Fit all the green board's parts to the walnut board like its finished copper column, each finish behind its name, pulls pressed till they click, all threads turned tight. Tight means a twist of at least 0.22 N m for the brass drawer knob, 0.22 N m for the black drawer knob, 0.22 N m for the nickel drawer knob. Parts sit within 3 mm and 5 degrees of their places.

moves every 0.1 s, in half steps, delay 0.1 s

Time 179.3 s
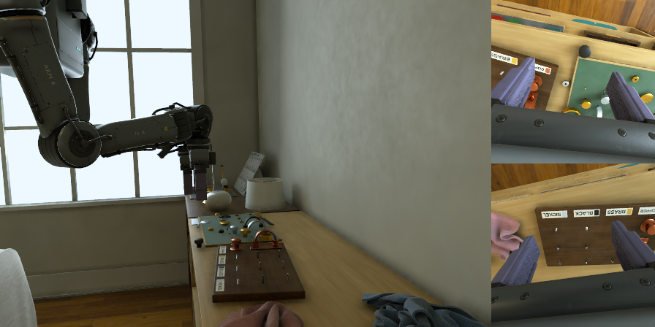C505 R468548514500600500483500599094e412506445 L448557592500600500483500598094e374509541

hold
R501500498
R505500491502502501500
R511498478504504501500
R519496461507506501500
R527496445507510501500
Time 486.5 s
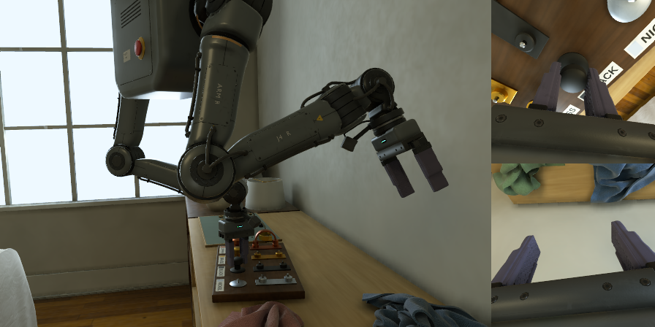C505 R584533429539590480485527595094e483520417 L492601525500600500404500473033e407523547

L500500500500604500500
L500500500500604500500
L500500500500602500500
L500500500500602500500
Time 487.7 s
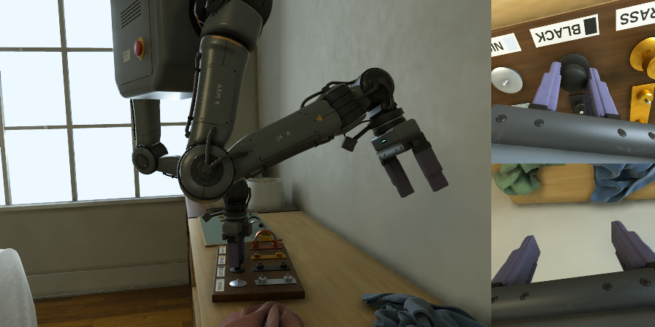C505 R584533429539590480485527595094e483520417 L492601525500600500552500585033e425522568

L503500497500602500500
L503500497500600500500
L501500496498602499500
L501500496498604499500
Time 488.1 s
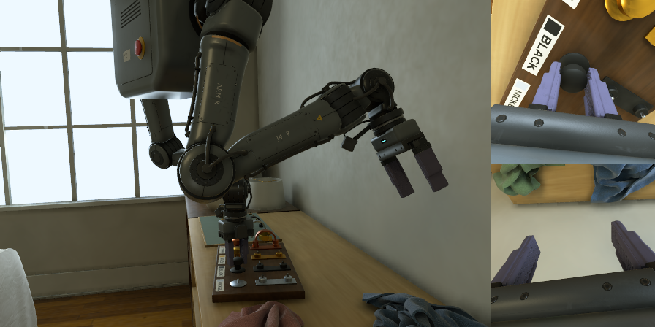C505 R584533429539590480485527595094e483520417 L492601525500600500597500524034e436518578

L501500496500604500500
L501500498500606500500
L500500500500478500500
L502500501500430500500
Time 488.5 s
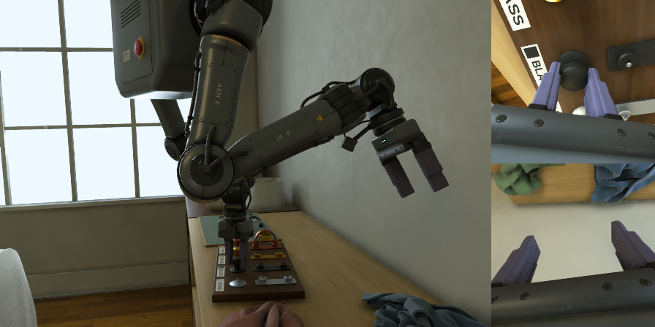C505 R584533429539590480485527595094e483520417 L492601525500600500598500483034e442515582

hold
hold
hold
L500500500500512500500
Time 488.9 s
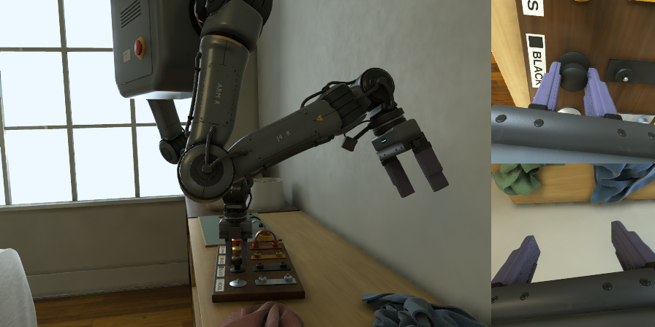C505 R584533429539590480485527595094e483520417 L492601525500600500600500494033e441516581

L500500500500528500500
L500500500500536500500
L500500500500538500500
L500500500500540500500
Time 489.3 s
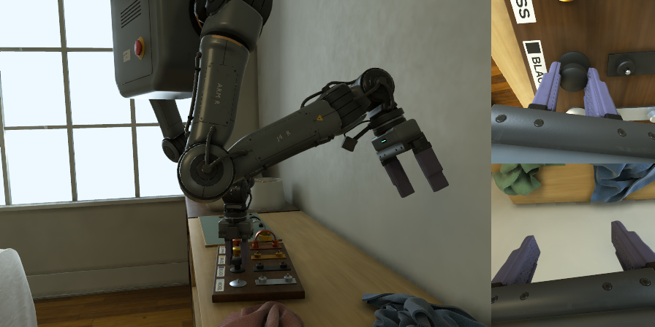C505 R584533429539590480485527595094e483520417 L492601525500600500596500472034e444514583

L500500500500542500500
L500500500500540500500
L501500498500536500500
L501498498500524500500
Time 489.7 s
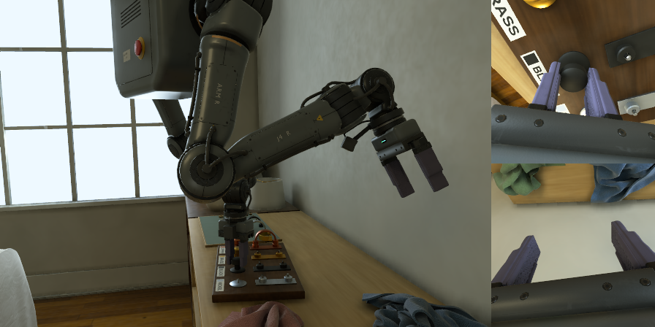C505 R584533429539590480485527595094e483520417 L492601525500600500584500446034e448512585

hold
hold
L500498500498502499513
hold
hold
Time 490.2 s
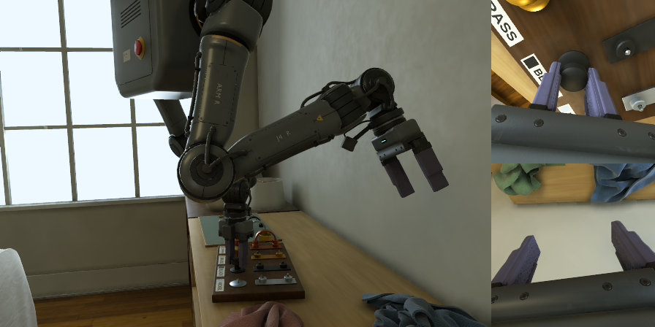C505 R584533428539590480485527595094e483520417 L492601525500600500582500443033e448512585

hold
hold
L500502500
hold
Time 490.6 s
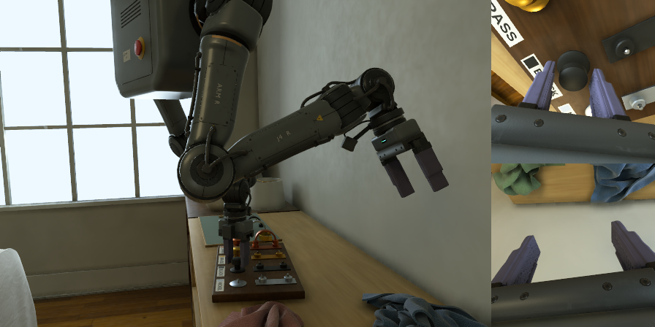C505 R584533429539590480485527595094e483520417 L492601525500600499582500443046e448512585

hold
hold
Le491506492
L501498498e468518482
Le452526471
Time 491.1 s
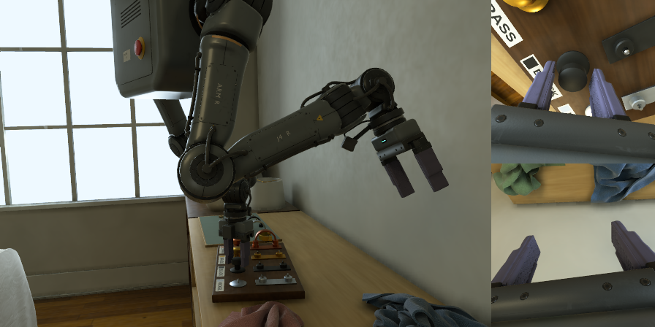C505 R584533429539590480485527595094e483520417 L492601525500600499582499443046e445513583

Le447526467
Le450524466
Le451522465
Le452518463
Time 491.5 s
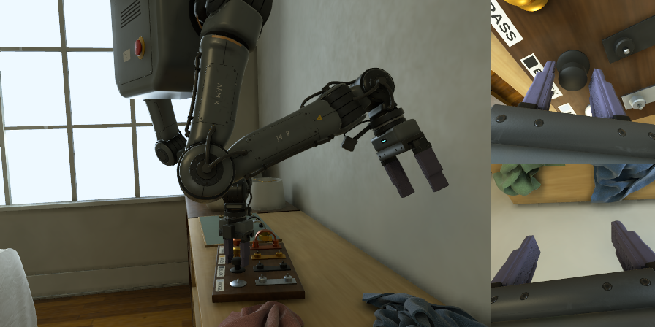C505 R584533429539590480485527595094e483520417 L492601525500600499582500443046e434519576

Le457514464
L499502502
Le489502494
hold
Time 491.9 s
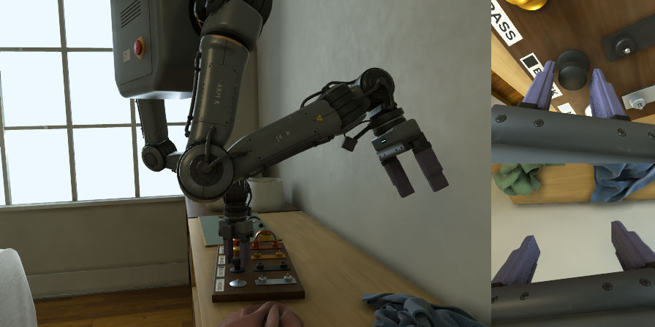C505 R584533428539590480485527595094e482520417 L492601525500600499582500443046e428521571

hold
hold
L500482500
L502464501
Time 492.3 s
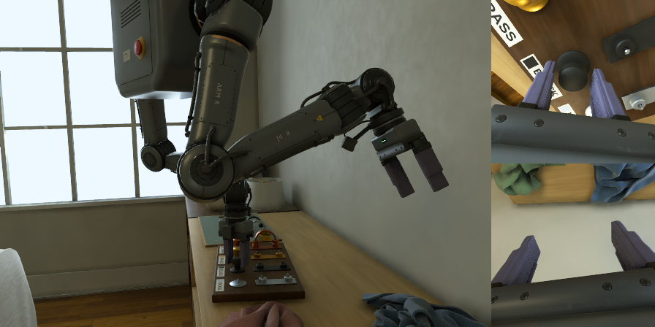C505 R584533428539590480485527595094e483520417 L492601525500600499582500443046e427521570

L502462504
L504464508
L511462506501500498500e479518415
L508466506e455516367
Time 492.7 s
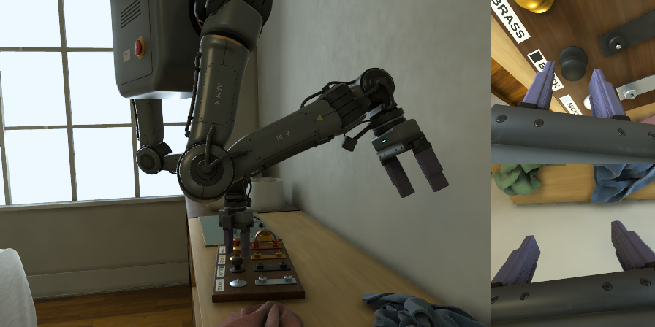C505 R584533429539590480485527595094e483520417 L493592527501600499582499443046e424524558

L499470514500496503504e457506358
L503474541500474503500e473496395
L517476571502448501500e484494438
L523486592502440501500e493498474
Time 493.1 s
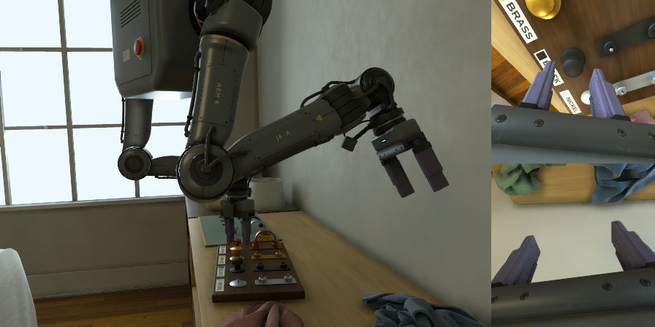C505 R584533428539590480485527595094e482520417 L494586533500600499589499455046e417524534

L525496598502440501500e510500498
L527500600503440500500e524504509
L528502601501440498500
L523502602501440498500
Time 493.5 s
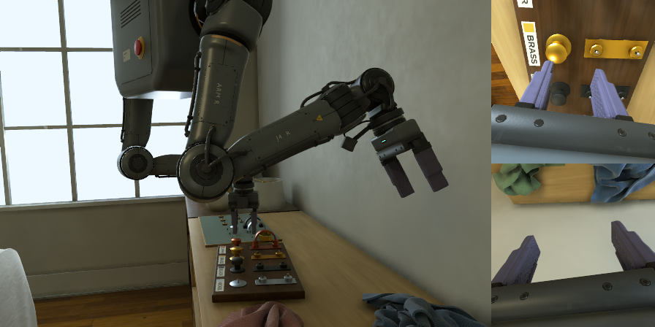C505 R584533428539590480485527595094e483520417 L500585555500600499600500500050e422525533

L518502601503440500500
L513502601502438501500
L504502602500438500500
L497502598501440498500
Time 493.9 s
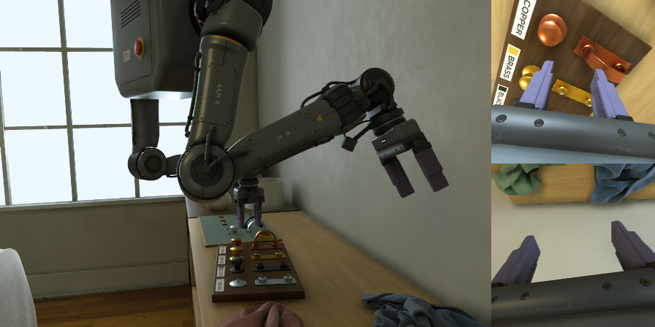C505 R584533429539590480485527595094e483520417 L503585577500600499589501546050e429525538

L491502599503440500500
L485502599502440501500
L480502600500440500500
L472502596501440498500
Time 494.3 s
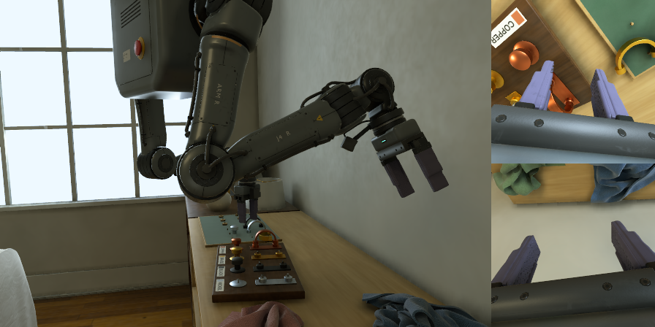C505 R584533429539590480485527595094e483520417 L500586599500600499559501581050e434525545

L467502597503440500500
L465502596502442501500
L465504596500442500500
L470512587500442500500
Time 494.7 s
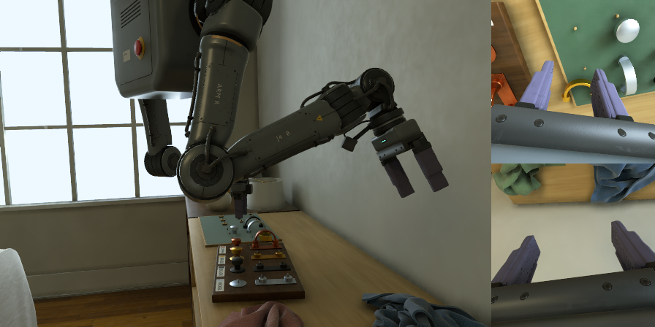C505 R584533429539590480485527595094e483520417 L493587621500600500516500599050e437524555

L472520575502446501500
L480536553502464501500
L488550534503486500500
L494546516
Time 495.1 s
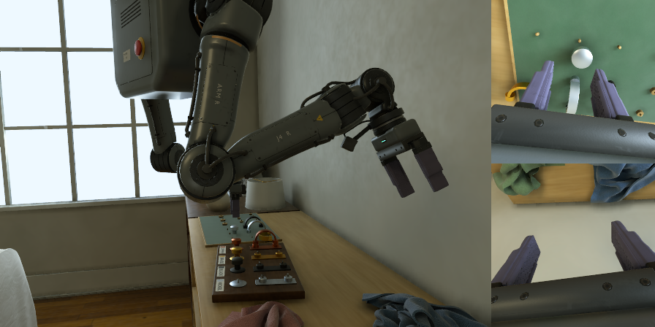C505 R584533429539590480485527595094e483520417 L488593636500600500483500598050e437522564

L498532506500500500500
L500516500
hold
hold
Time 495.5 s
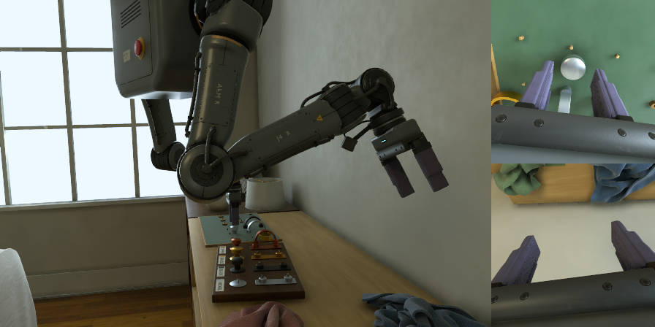C505 R584533429539590480485527595094e483520417 L487599637500600500482500598050e437522566

hold
L501512498
L500522500
L500526500
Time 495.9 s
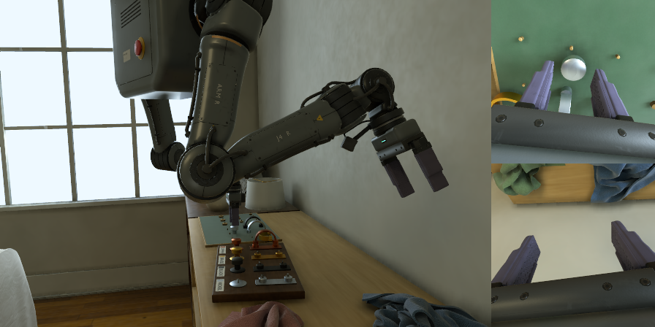C505 R584533428539590480485527595094e483520417 L487601637500600500483500598050e437522567

L500524500
L500522500
L500516500
L502508501
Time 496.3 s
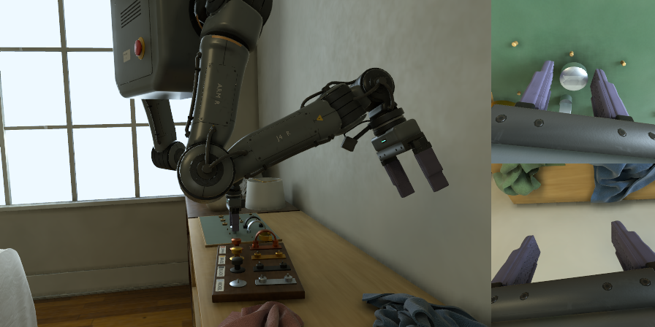C505 R584533428539590480485527595094e483520417 L487606637500600500482500598050e437521569

hold
L500500500
L500500500500500500460
L500500500500500500460
L500500500500500500460
hold
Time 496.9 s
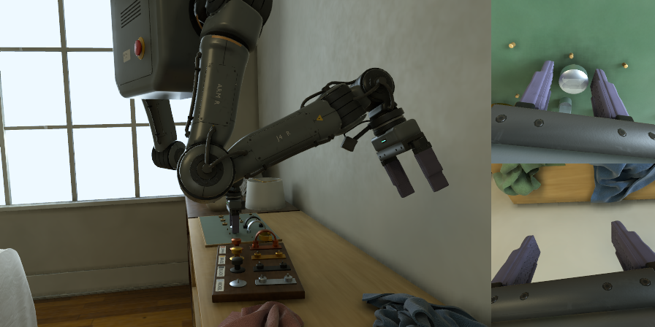C505 R584533428539590480485527595094e483520417 L487607637500600500482500598050e437521569

hold
L500500500500500500460
L500500500500500500490
L500500500500500500490
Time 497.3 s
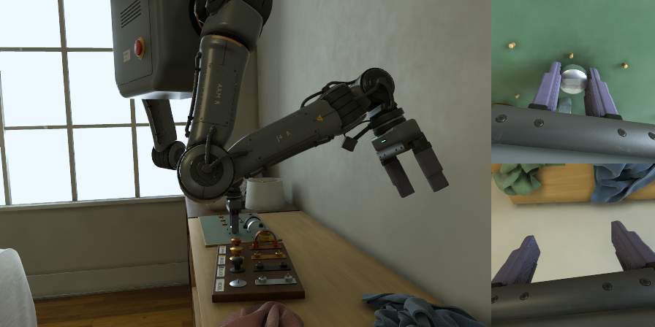C505 R584533428539590480485527595094e483520417 L487607637500600500482500598033e437521569

L500500500500500500490
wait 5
L501482498
L501460496
L506434487
L510416472
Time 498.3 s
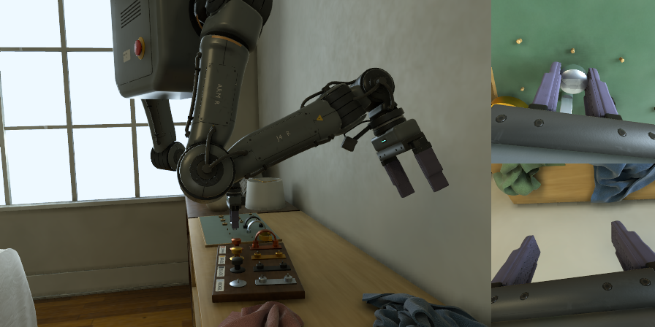C505 R584533429539590480485527595094e483520417 L488598636500600500483500598033e437522565

L521420443500494500500
L529438415500488500500
L535464394499486502500
L539488387499486502500
